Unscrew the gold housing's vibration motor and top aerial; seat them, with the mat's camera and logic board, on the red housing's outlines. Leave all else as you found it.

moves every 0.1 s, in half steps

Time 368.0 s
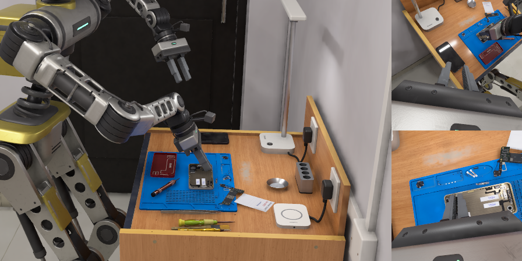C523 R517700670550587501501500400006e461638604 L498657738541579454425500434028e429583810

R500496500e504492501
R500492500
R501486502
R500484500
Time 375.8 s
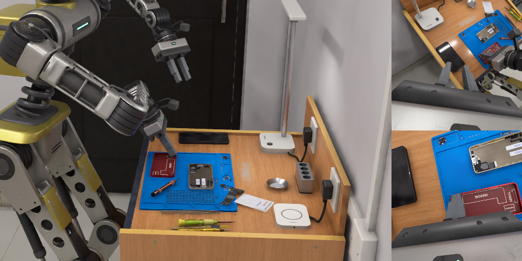C523 R492699690550586499498500400000e464640620 L498656738541579454425500434028e429583810

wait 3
R500502500
R499494498
R491486499
R481480500500500500514
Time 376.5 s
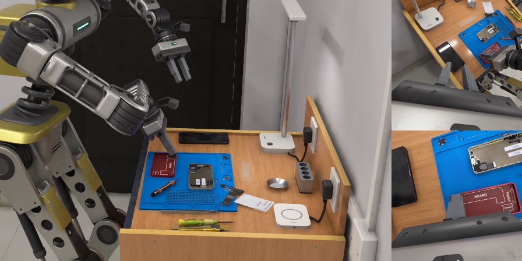C523 R491698690550587499498500400000e464640619 L498657738540579454425500434028e429583810

R475484502e504492501
R475490502e507488502
R484496501
hold
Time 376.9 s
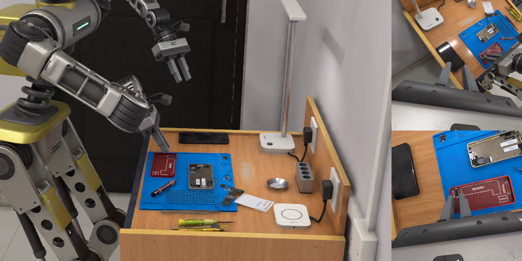C523 R486695690550587499498500400014e465638620 L498656738541579454425500434028e429583810

hold
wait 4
R504496494500494500516
R508490487500486500500
R515486476500478500500
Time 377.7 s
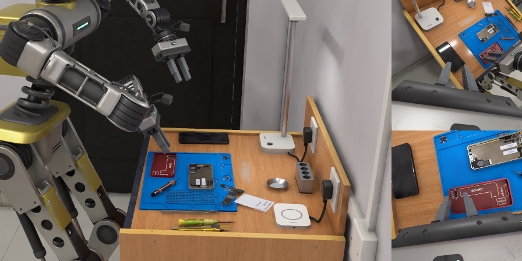C523 R487695690550587500501499400030e465637617 L498657738541579454425500434028e429583810

R521482468499470503500
R525482460499462503500
R528486457499454503500
R528490455499450503500
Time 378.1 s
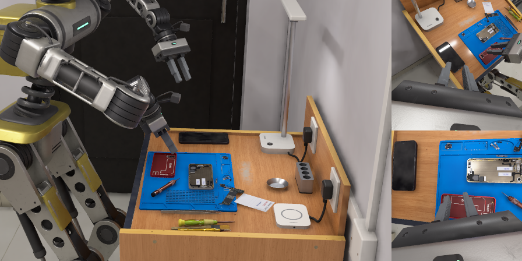C523 R492691681547587514530499405030e465628603 L498657738541579454425500434028e429583810

R526494456499448503500e488444430
R526498456497448503500
R527500454497448503500
R526500452499448503500
